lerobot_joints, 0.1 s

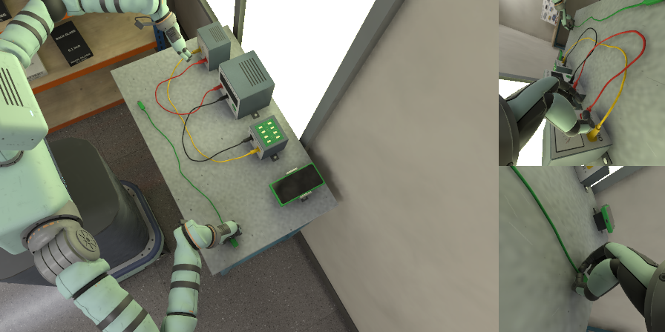R joints 28 82 -44 133 43 -81 85, 432 -341 799, 8 -31 -95, 99 9 5, 0, tips 14 30 90, 16 45 91, 6 37 62. L joints 53 63 -35 90 120 -71 -53, 578 246 879, 37 -4 -93, 0 100 -4, 9, tips 14 -24 91, 14 -55 92, 5 -37 62. Torso joints 193. Base. Camera 311 -462 1971, 23 24 -94, 87 -48 9
{"right_j1.pos": 27.7, "right_j2.pos": 81.7, "right_j3.pos": -43.8, "right_j4.pos": 132.5, "right_j5.pos": 42.5, "right_j6.pos": -81.1, "right_j7.pos": 85.3, "right_grip.pos": 0, "right_thumb_x.pos": 13.9, "right_thumb_y.pos": 30.4, "right_thumb_z.pos": 90.5, "right_index_x.pos": 15.7, "right_index_y.pos": 44.9, "right_index_z.pos": 91.4, "right_middle_x.pos": 5.6, "right_middle_y.pos": 36.7, "right_middle_z.pos": 61.8, "left_j1.pos": 53.0, "left_j2.pos": 63.2, "left_j3.pos": -35.4, "left_j4.pos": 89.7, "left_j5.pos": 119.8, "left_j6.pos": -70.8, "left_j7.pos": -53.3, "left_grip.pos": 12, "left_thumb_x.pos": 14.1, "left_thumb_y.pos": -23.9, "left_thumb_z.pos": 90.6, "left_index_x.pos": 14.5, "left_index_y.pos": -54.8, "left_index_z.pos": 91.9, "left_middle_x.pos": 4.8, "left_middle_y.pos": -36.8, "left_middle_z.pos": 61.8, "t1.pos": 193.4, "forward.pos": 0.0, "left.pos": 0.0, "turn_left.pos": 0.0}

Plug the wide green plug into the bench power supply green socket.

{"right_j1.pos": 27.5, "right_j2.pos": 81.5, "right_j3.pos": -44.0, "right_j4.pos": 132.2, "right_j5.pos": 42.0, "right_j6.pos": -80.9, "right_j7.pos": 85.2, "right_grip.pos": 1, "right_thumb_x.pos": 15.4, "right_thumb_y.pos": 35.8, "right_thumb_z.pos": 87.4, "right_index_x.pos": 17.2, "right_index_y.pos": 39.5, "right_index_z.pos": 88.4, "right_middle_x.pos": 5.6, "right_middle_y.pos": 36.7, "right_middle_z.pos": 59.8, "left_j1.pos": 53.1, "left_j2.pos": 63.2, "left_j3.pos": -35.4, "left_j4.pos": 89.7, "left_j5.pos": 119.8, "left_j6.pos": -70.8, "left_j7.pos": -53.2, "left_grip.pos": 12, "left_thumb_x.pos": 14.2, "left_thumb_y.pos": -23.4, "left_thumb_z.pos": 89.7, "left_index_x.pos": 14.2, "left_index_y.pos": -54.8, "left_index_z.pos": 91.8, "left_middle_x.pos": 4.7, "left_middle_y.pos": -36.9, "left_middle_z.pos": 61.5, "t1.pos": 193.1, "forward.pos": 0.0, "left.pos": 0.0, "turn_left.pos": 0.0}
